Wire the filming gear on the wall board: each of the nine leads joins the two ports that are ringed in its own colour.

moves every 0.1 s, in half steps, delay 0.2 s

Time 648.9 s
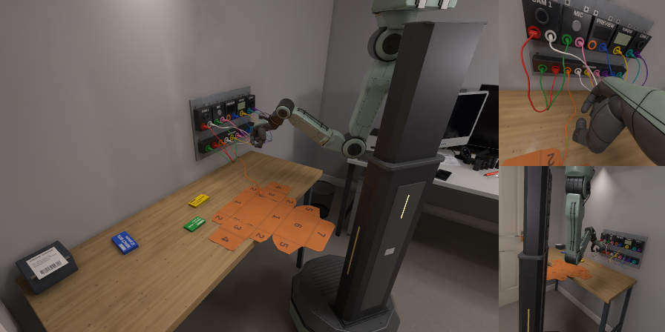C527 R512629540472595486455500589004t522539629i524573631m508552589r487549580e625610506

R513596469493450508500
R511592472493452508500
R508586475492454506500
R506574481492456506500
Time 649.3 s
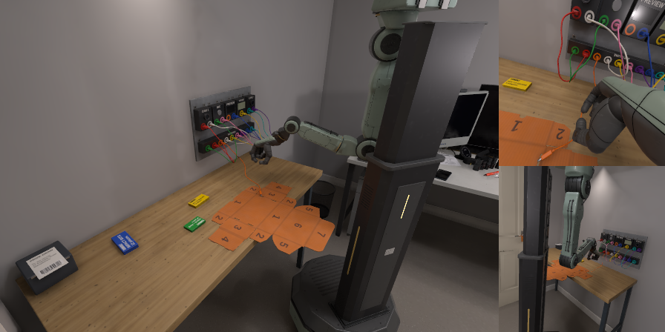C527 R516650532476593472424500565004t522539629i524573631m508552589r487549580e636610503

R502554491493460505500
R500536497496464502500
R497526500497466500500
R497522500497466500500
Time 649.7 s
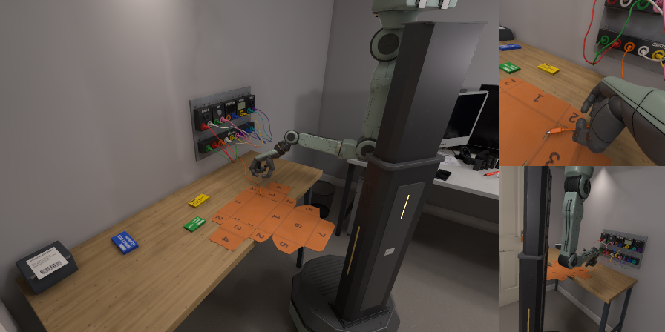C527 R517664528484591461407500537004t522539629i524573631m508552589r487549580e631610504

R499522502497464500500
R499520502497466500500
R499516502497472500500
R499512502498480499500
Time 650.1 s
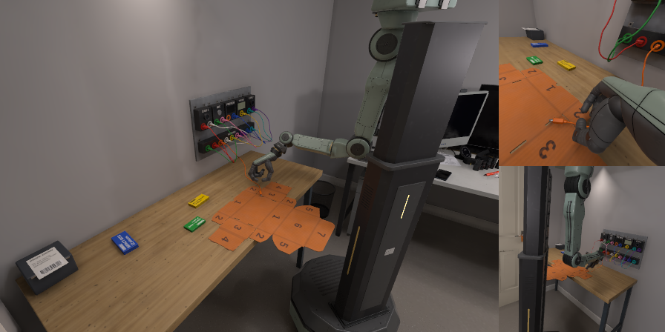C527 R517669527495590457401500511004t522539629i524573631m508552589r487549580e622610510

hold
hold
hold
R500506482500496500500
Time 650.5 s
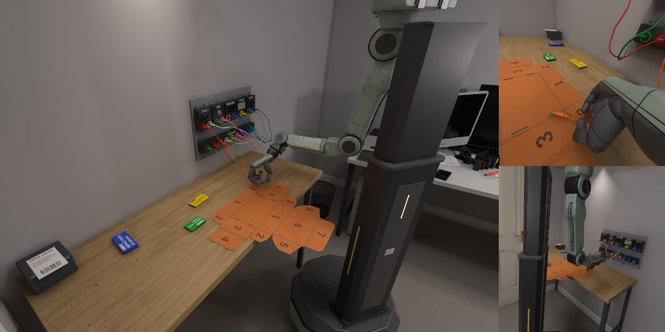C527 R517671528501589455400500498004t522539629i524573631m508552589r487549580e619609512

R496514465500490500500
R496520462502490501500
R496522468502492501500
R500526479
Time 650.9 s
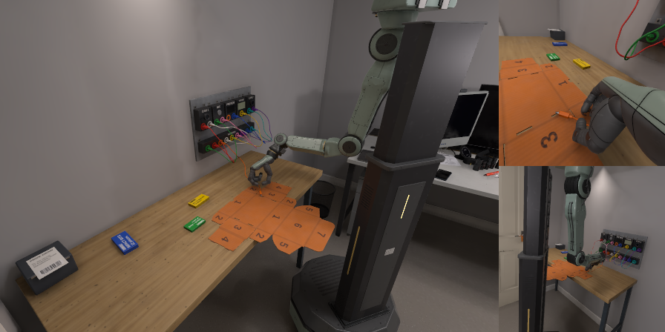C527 R517673523503590456400500494004t522539629i524573631m508552589r487549580e618609512

R500522494
R502514501
R500504500500500500500
R500502500
